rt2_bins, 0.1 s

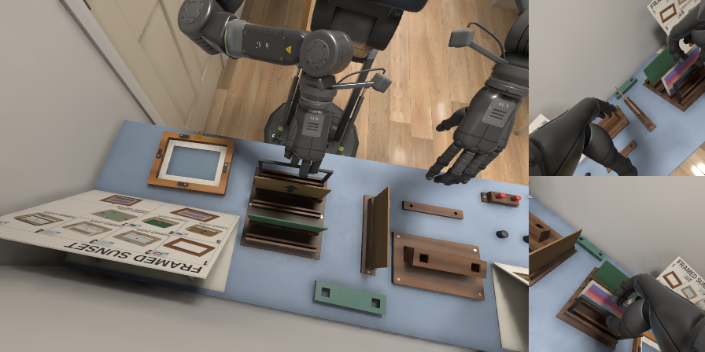R 485 8 935, -1 0 -100, 98 18 -1, 24, tips 15 27 125, 23 66 126, 6 66 125, -10 40 66, -21 39 60. L 399 247 992, 0 0 -100, -100 0 0, 96, tips 15 12 123, 21 -106 124, 4 -106 125, -13 -107 122, -28 -104 102. Base. Camera 735 -5 1446, -33 -12 -94, -35 94 1

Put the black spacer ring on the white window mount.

0 128 128 126 128 128 128 192 128 128 128 128 128 128 128 128 128 128 128 128 128 128 128 128 128 128 128 128 128 0 128 128 128 128 128 128 128 128 128 128 128 128 128 128 128 128 128 128
